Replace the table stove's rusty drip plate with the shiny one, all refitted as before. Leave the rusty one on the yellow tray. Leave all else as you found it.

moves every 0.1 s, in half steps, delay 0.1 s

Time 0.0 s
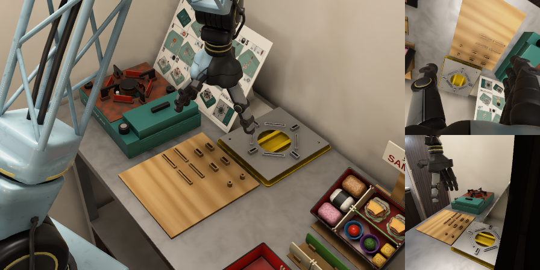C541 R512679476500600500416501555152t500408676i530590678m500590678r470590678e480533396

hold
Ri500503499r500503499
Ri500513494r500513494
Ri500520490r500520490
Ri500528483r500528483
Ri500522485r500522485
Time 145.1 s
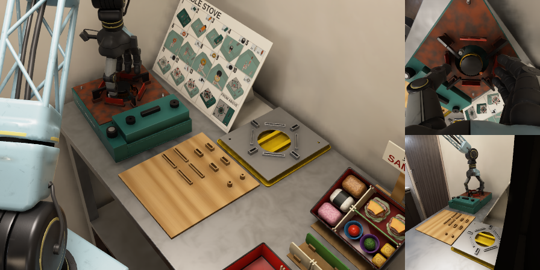C541 R442705548501600500521499598099t500440678i530561679m500562679r470562679e442567455

hold
hold
hold
Rt500499500
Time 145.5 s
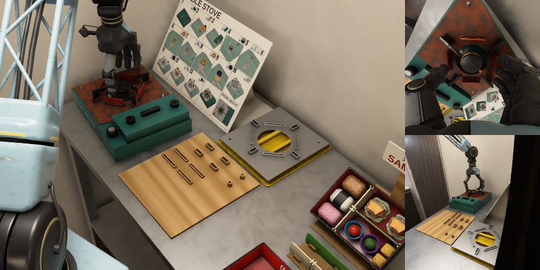C541 R442703548501600500521499598108t500433676i530564678m500565678r470565678e442565454

hold
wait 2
Rt500497500i500503500m500503500r500503500
Rt500494500i500507500m500506500r500506500
Rt500491500i500510500m500509500r500509500
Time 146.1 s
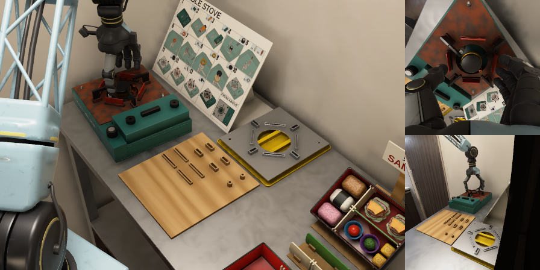C541 R442703548501600500521499598111t500432676i530565678m500566678r470566678e442566454

Rt500489500i500511500m500511500r500511500
Rt500491500i500508500m500509500r500509500
Ri500505500
hold
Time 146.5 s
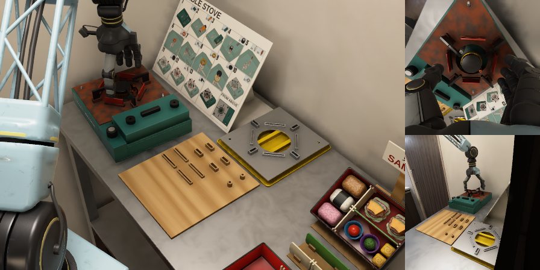C541 R442703548501600500521499598133t500421676i530577678m500578678r470578678e442566454

hold
hold
hold
R500508498
R500522498
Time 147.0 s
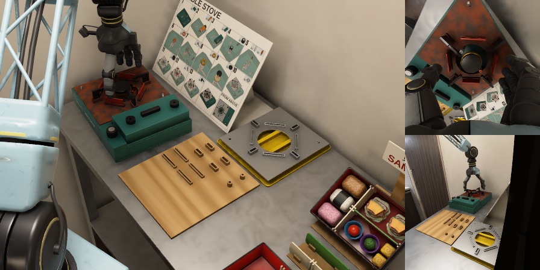C541 R442703548501600500521499598138t500418676i530580678m500579678r470580678e442566454

R500532498
R500532500
R500524500
R500518498
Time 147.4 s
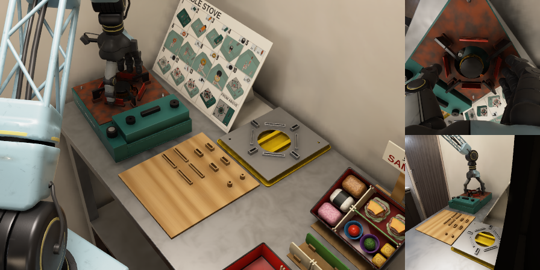C541 R442710547501600500521500598138t500418676i530580678m500579678r470580678e442569457

R502514498
hold
hold
Rt500503500i500498500m500499500r500499500
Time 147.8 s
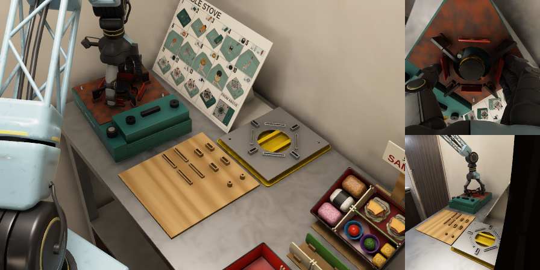C541 R442712547501600500521499598138t500418676i530580678m500579678r470580678e443570457

Rt500507500i500495500m500496500r500495500
Rt500510500i500491500m500492500r500492500
Rt500510500i500490500m500490500r500490500
Rt500504500i500495500m500490500r500491500
Rt500496500i500499500m500501500r500501500
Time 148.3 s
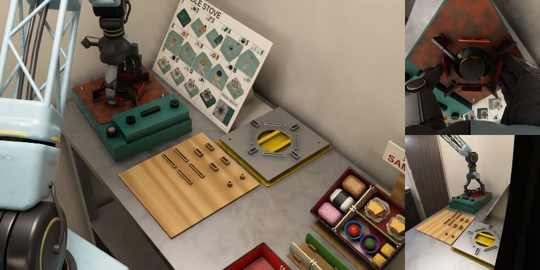C541 R442712547501600500521499598124t500426676i530572678m500573678r470573678e443570457

Rt500501501i500498500m500501500r500501500
Rt500508503i500496501m500499501r500499501
Rt500514502i500492501m500493501r500493501
Rt500513502
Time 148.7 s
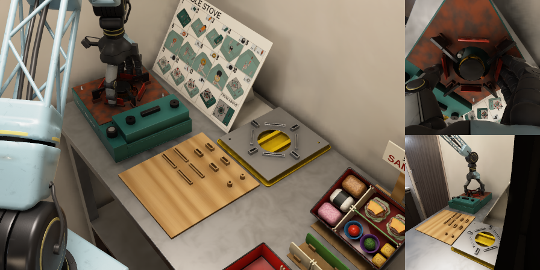C541 R442712547501600500521500598125t500424676i530572678m500573678r470572678e443570457

Rt500514501i500489501m500491500r500491500
R500500500500498498500m500491501r500491501
hold
R500500500500500500500m500492501
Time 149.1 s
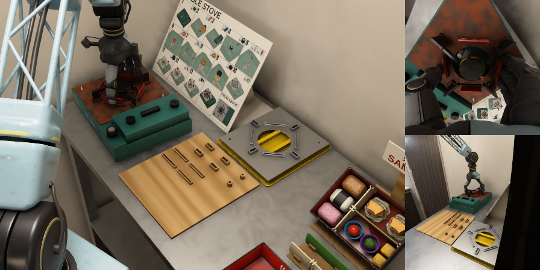C541 R442712547501600500521500598122t500425676i530570678m500571678r470570678e442570457

Rr500493501
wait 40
R500496500
R500492500
R500488500
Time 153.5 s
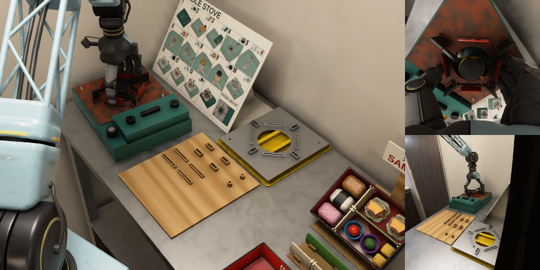C541 R442712547501600500521500598122t500425676i530570678m500570678r470570678e442570457

R500484500
hold
R500494500
Rt500516501i500490500m500492500r500492500
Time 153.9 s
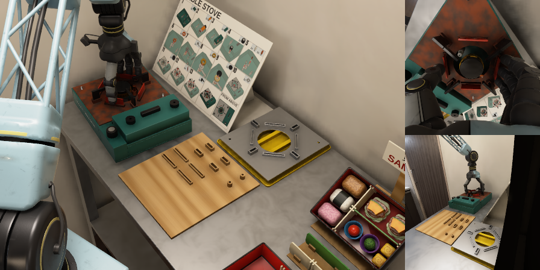C541 R442710547502600500521499598120t500426676i530569678m500569678r470569679e442569457

Ri500490500
Ri500490501r500493500
Ri500491501
hold
hold
Rm500492501
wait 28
R500500500
hold
hold
hold
hold
Rt500509502i500495501m500496501r500496501
Rt500501500i500499500m500499500r500499500
Rt500499500i500501500m500501500r500501500
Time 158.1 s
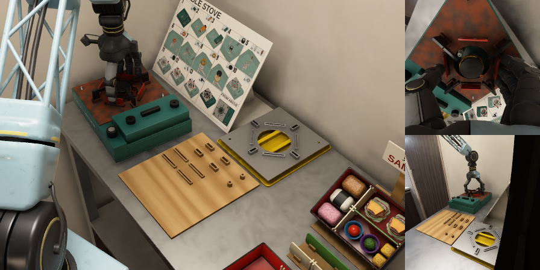C541 R442710548501600500521500598121t500425676i530569678m500569678r470568678e442569457

hold
Rt500499500i500501500m500501500r500501500
Ri500501500m500501500r500501500
Rt500496500i500505500m500505500r500505500
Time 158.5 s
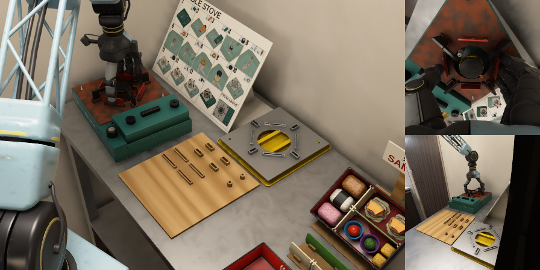C541 R442710548502600500521500598124t500423676i530570678m500570678r470570678e442569457

Rt500494500i500508500m500507500r500509500
Rt500496500r500507500
Rt500499500
Rt500502500i500501500
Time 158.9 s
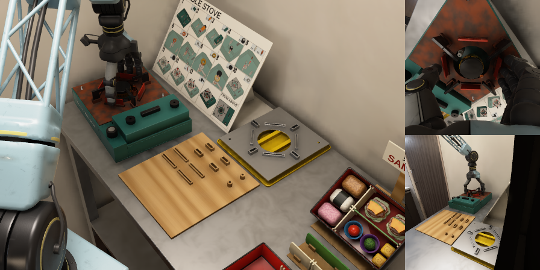C541 R442710548502600500521500598136t500418675i530578678m500577678r470578678e442569457

hold
R500502498
R500510500
R500512500t500504500i500496500m500497500r500497500
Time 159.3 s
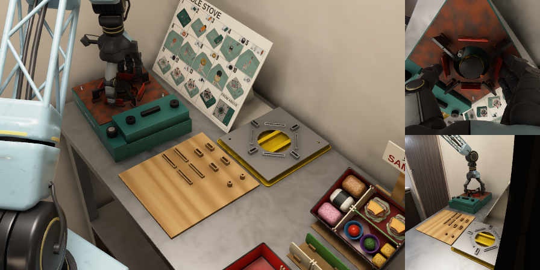C541 R442710547502600500521500598134t500420675i530578678m500577678r470578678e442569457

Rt500508500i500493500m500493500r500494500
R500500500t500510500i500490500m500490500r500491500
Rt500500501i500494500m500495500r500490500
Rt500497501i500499500m500501500r500495500
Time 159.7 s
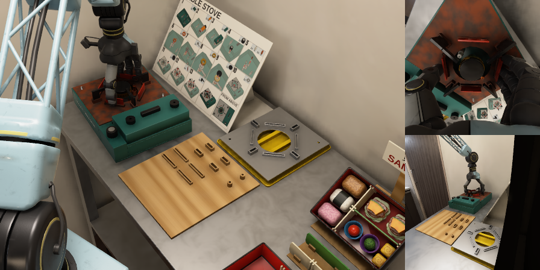C541 R442712547502600500521500598124t500424675i530571678m500571678r470571678e442570457

Rt500505502i500497501m500498501r500500501
Rt500516502i500493501m500492501r500497501
Rt500526502i500488501m500487501r500491501
Rt500527502i500486501m500486501r500487501
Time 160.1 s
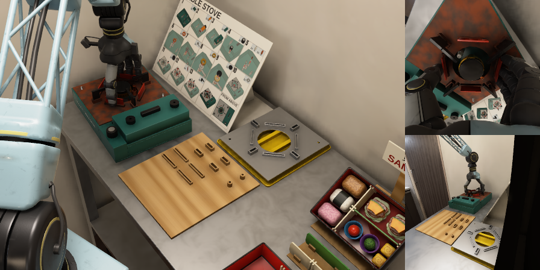C541 R442712548501600500521500598122t500425676i530570678m500570678r470570678e442570457

Rt500528501i500484501m500484501r500486501
Rt500528501m500484501r500486501
Rm500484501
Rt500528501
hold
hold
hold
hold
hold
hold
hold
hold
hold
hold
hold
Ri500484501
hold
hold
hold
hold
hold
hold
hold
Rm500484501
hold
hold
hold
hold
hold
hold
Rt500527501
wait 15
R500498500
R500494500
R500488500
R500484500
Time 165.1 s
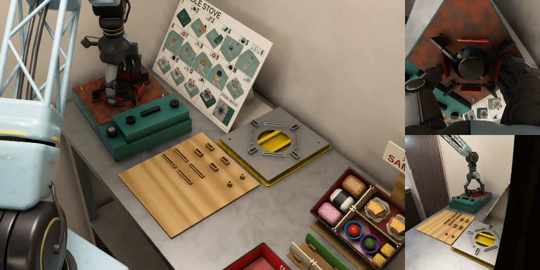C541 R442712548502600500521500598121t500425676i530569678m500569678r470569678e442570457

R500486500m500484501
R500492500
hold
hold
hold
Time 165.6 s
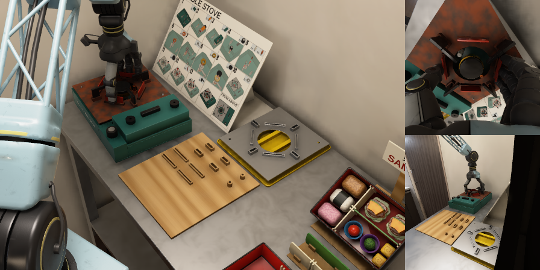C541 R442710548502600500521500598121t500425676i530569678m500569678r470569678e442569457

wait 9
Rt500527501
hold
R500492500
R500488500
R500482500
R498476498
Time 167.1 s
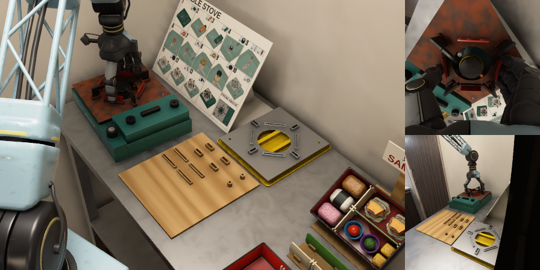C541 R442709548501600500521500598121t500425676i530569678m500569678r470569678e442569456

R498472498
R500472498
R500476500
R500486500
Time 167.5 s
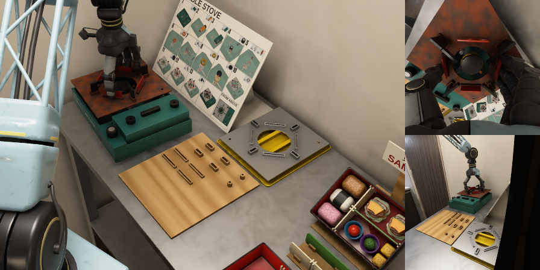C541 R442704548502600500521499598121t500425676i530569678m500569678r470569678e442566454

hold
hold
hold
Rm500483501
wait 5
Rt500526501
hold
hold
hold
hold
R500484500
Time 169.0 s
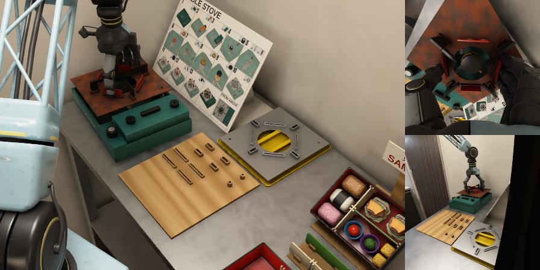C541 R441703548502600500521500598121t500425676i530569678m500569678r470569678e442566454

R502470498
R506454487
R514450474
R527462449500498500500
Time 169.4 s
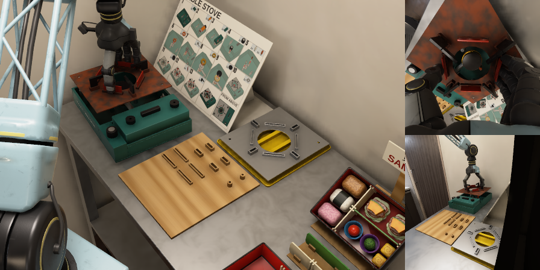C541 R442699547502600500521500598121t500425676i530569678m500569678r470569678e442563452

R538480426500498498500
R544490411500498498500
R545492405500498498500
R549496404500498498500
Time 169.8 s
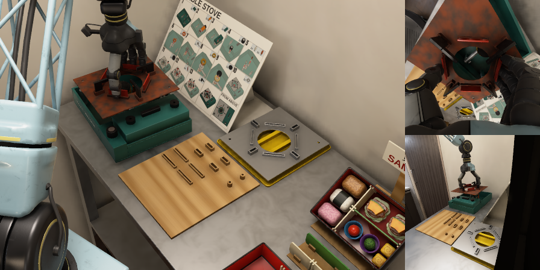C541 R449694532503600501520498598121t500425676i530569678m500569678r470569678e445552441

R549496406
R547496405498498500500
R547494405498496498500
R547496405
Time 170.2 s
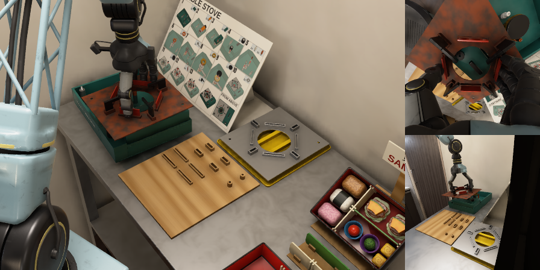C541 R461694509504600502517497598121t500425676i530569678m500569678r470569678e450540426

R547496403500498498500
R549496404
R549494406498498498500
R549496406498498498500
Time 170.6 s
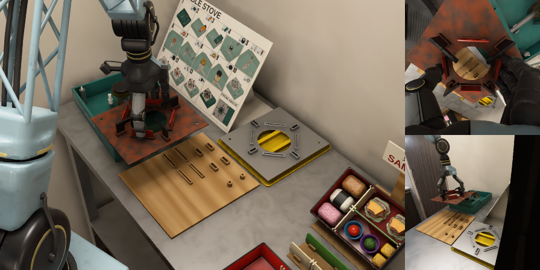C541 R470694491505600503516496599121t500425676i530569678m500569678r470569678e453535417

R547498405
R545506407500498498500
R542520417500496498500
R527550447
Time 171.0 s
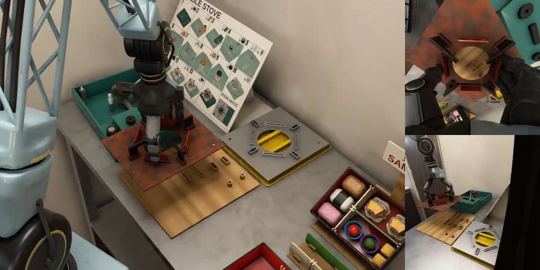C541 R480695470506600504514496599121t500425676i530569678m500569678r470569678e456530406

R513578478
R503582494m500484501
R500570498
R500554498
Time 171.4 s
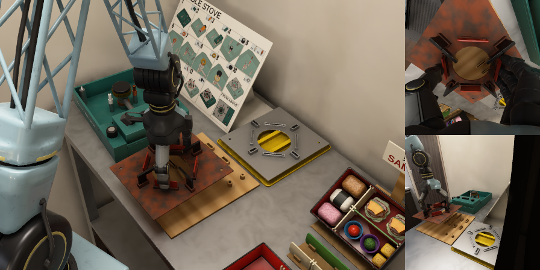C541 R484710463506600503513496599121t500425676i530569678m500569678r470568678e462536415

R500546500
R498536500
R498524498
R500514500
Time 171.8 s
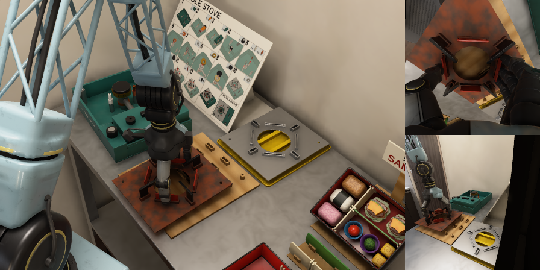C541 R484722463506600503513496599121t500425676i530569678m500569678r470568678e464544426

R500508500
R500506500
R500504498
R500502500
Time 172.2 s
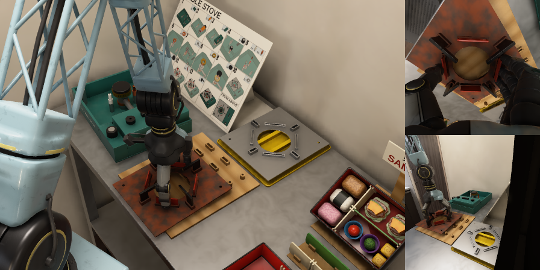C541 R484724463506600503513496599121t500425676i530569678m500569678r470568678e465545428

hold
hold
hold
Rt500526501
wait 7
R500500498
R500502498
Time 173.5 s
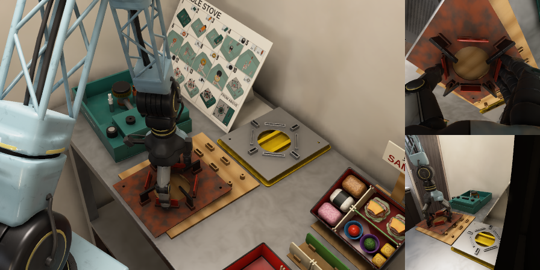C541 R484725463506600503513496599121t500425676i530569678m500569678r470568678e465546429

R500504498
R500506500
R500500500
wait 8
Rt500516502i500491501m500490501r500492501
Rt500503500i500498500m500498500r500499500
Rt500499500i500501500m500501500r500501500
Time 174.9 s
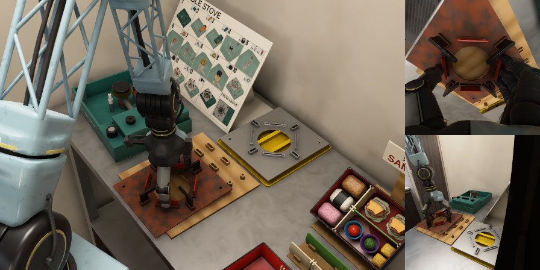C541 R484725463506600504513496599122t500424675i530569678m500569678r470569678e465546429

hold
Rt500500501i500501500m500501500r500501500
Ri500501500m500501500r500501500
Rt500497500i500504500m500504500r500504500
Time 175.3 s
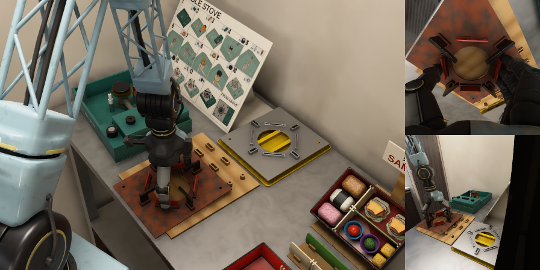C541 R484725463506600503513496599126t500422675i530570678m500571678r470570678e465546429

Rt500495500i500509500m500508500r500508500
Rt500494500i500509500m500508500r500508500
Rt500498500
Ri500502500
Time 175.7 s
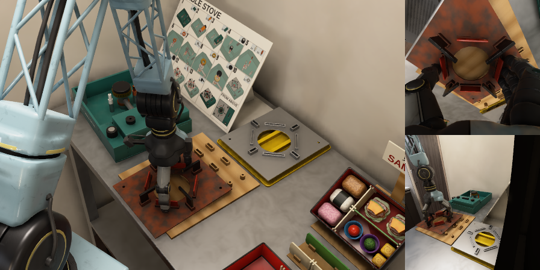C541 R484725463506600503513496599139t500416675i530579678m500578678r470578678e465546429

Rr500501500
Rt500501500
hold
R500494498
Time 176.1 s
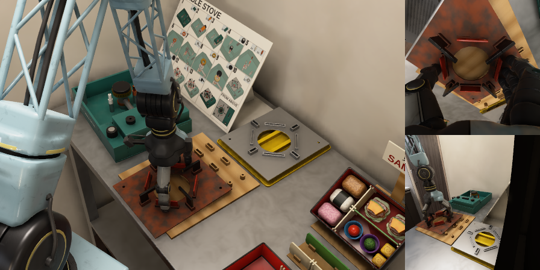C541 R484725463506600503513496599138t500418675i530580678m500579678r470579678e465546429

R498478498
R498460498
R498446498
R497448504t500503500i500496500m500497500r500498500
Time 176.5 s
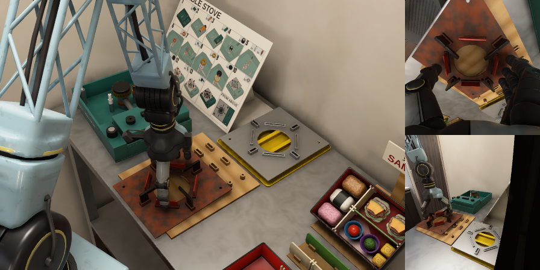C541 R484719462506600503513496599138t500418675i530580678m500579678r470579678e464542425

R499466520t500507500i500493500m500494500r500494500
R505486539502500500500t500510500i500490500m500491500r500491500
R509498556504498503500t500510500i500489500m500490500r500490500
R508500560506498503500t500508500i500489500m500489500r500489500
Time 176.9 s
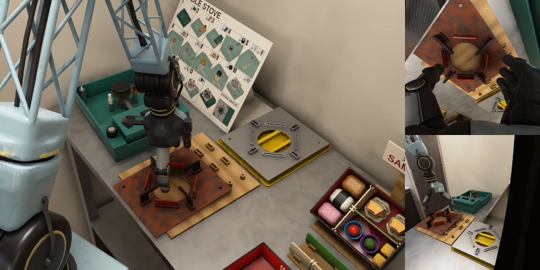C541 R484713470506600505512495599120t500427675i530570678m500570678r470571678e463539420

R505500549t500506500i500489500m500489500r500489500
R502500533t500506500i500489500m500488500r500489500
R500500514t500507500i500489500m500488500r500489500
Rt500508500i500489500m500488500r500488500
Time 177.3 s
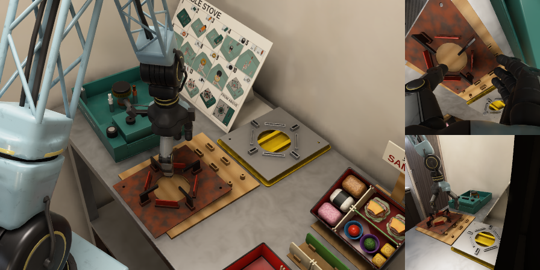C541 R485713478505600506512493599102t500433676i530558678m500558678r470559678e464541423

Rt500509500i500488500m500489500r500488500
Rt500510500i500488500m500489500r500488500
Rt500510500i500488500m500489500r500489500
Rt500510500i500488500m500488500r500489500
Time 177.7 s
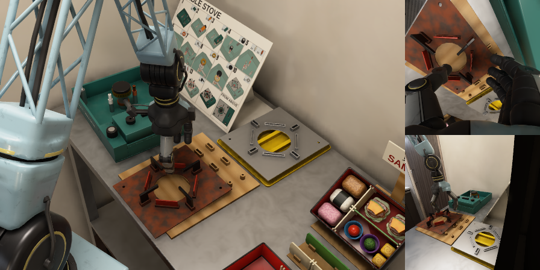C541 R485713478505600507512493599076t500444676i530542678m500543678r470543678e464541423

Rt500510500i500488500m500488500r500488500
Rt500511500i500489500m500488500r500488500
Rt500512500i500489500m500488500r500488500
Rt500512500i500489500m500488500r500488500
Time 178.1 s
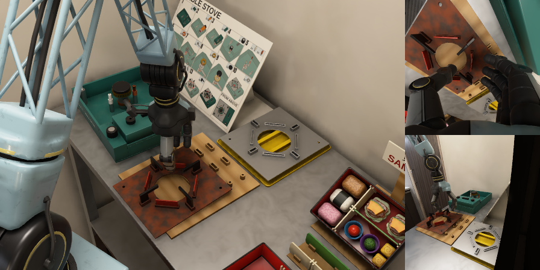C541 R485713478505600507512493599053t500454676i530530678m500531678r470531678e464541423

Rt500512500i500489500m500488500r500488500
Rt500512500i500496500m500495500r500494500
Rt500512500i500495500m500495500r500494500
Rt500512500i500496500
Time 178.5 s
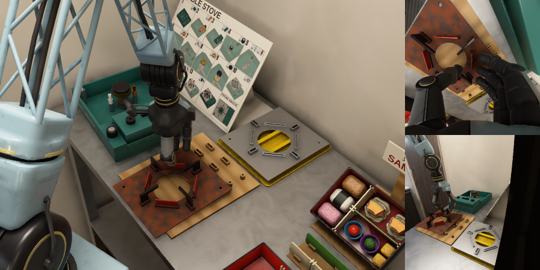C541 R485713477505600507512493599029t500467676i530520678m500519678r470520678e464541423

Rt500512500
Rt500504499m500497499r500497499
Rt500501500m500499500r500500499
Rt500502500
Rt500504499i500498499m500499499r500499499
Rt500512496i500494498m500494498r500494498
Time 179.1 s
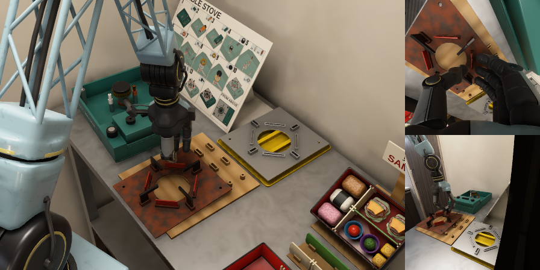C541 R485713477505600507512493599015t500478676i530516678m500516678r470516677e464541423

Rt500501500i500501500m500501500r500501500
Rt500501500i500500501m500499500r500501500
Rt500497502i500503501m500503501r500504501
hold
Rr500501501
hold
